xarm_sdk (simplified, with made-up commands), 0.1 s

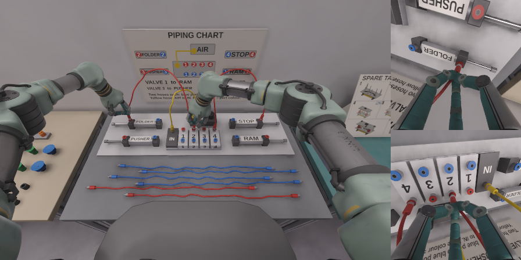R 613 5 113, 16 22 -96, 55 79 27, 0, tips 0 -3 142, 5 4 147, -7 2 147. L 674 331 115, 19 -19 -96, -69 68 -27, 0, tips 0 3 142, 7 -2 148, -6 -3 148. Base. Head 0 50. Camera 103 1 670, 64 0 -77, 0 -100 0
right.set_servo_cartesian([612.9, 5.2, 113.1, 164.3, 0.1, 144.9])
right.set_gripper_position(0)
right.move_thumb(0.0, -3.3, 142.2)
right.move_index(5.1, 3.6, 146.8)
right.move_middle(-7.2, 2.0, 146.5)
left.set_servo_cartesian([673.7, 330.9, 114.8, -164.2, -0.2, -134.6])
left.set_gripper_position(0)
left.move_thumb(0.0, 2.9, 142.4)
left.move_index(6.7, -1.8, 147.9)
left.move_middle(-5.7, -2.9, 148.3)
base.move(0.0, 0.0, 0.0)
head.move(0.0, 50.1)

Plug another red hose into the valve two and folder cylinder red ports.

right.set_servo_cartesian([612.3, 6.0, 107.5, 164.8, 0.0, 144.8])
right.set_gripper_position(227)
right.move_thumb(0.0, 15.9, 128.4)
right.move_index(-29.0, -16.5, 113.3)
right.move_middle(27.5, -15.7, 114.4)
left.set_servo_cartesian([672.4, 332.2, 109.6, -164.8, -0.2, -134.7])
left.set_gripper_position(257)
left.move_thumb(0.0, -16.2, 128.7)
left.move_index(-30.5, 17.6, 112.4)
left.move_middle(31.3, 18.3, 111.8)
